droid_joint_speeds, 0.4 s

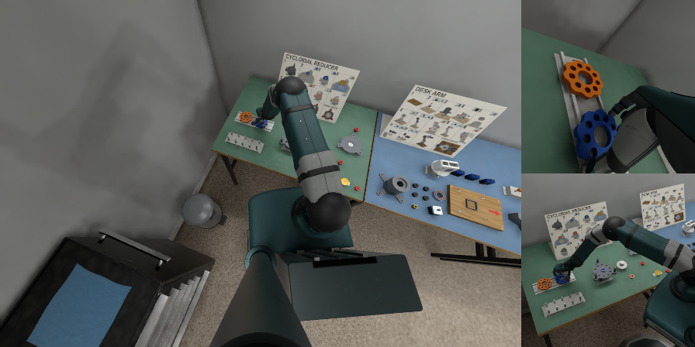R joints -10 75 77 -10 -4, 695 120 26, 1 -4 -100, 98 22 0, 53, tips 15 0 124, 15 94 125, 7 44 71. Torso joints 801. Base. Camera -4 169 926, 36 -2 -93, -7 -100 0

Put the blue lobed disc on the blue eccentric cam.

[0.01, 0.00, 0.00, 0.00, 0.14, 0.48, 0.000, 0.000, 0.000, 0.000, 0.000, 0.000, 0.000, 0.000, 0.000, 0.000, 0.000, 0.000, 0.000]
